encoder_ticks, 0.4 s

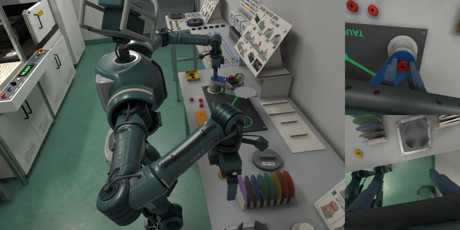R joints 99 99 -75 121 101 -111 24, 284 -445 263, 1 0 -100, -1 -100 0, 110. L joints 80 67 -84 88 -94 86 11, 475 417 105, 0 0 -100, 18 98 0, 23. Torso joints 441. Base. Camera 137 -890 837, 4 80 -60, 99 -11 -9
3173,3173,1198,3419,3203,785,2321,110,2956,2806,1087,3046,982,3027,2168,23,441,0,0,2048

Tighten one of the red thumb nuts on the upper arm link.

3173,3174,1197,3419,3202,786,2320,110,2958,2804,1085,3045,982,3027,1582,10,441,0,0,2048
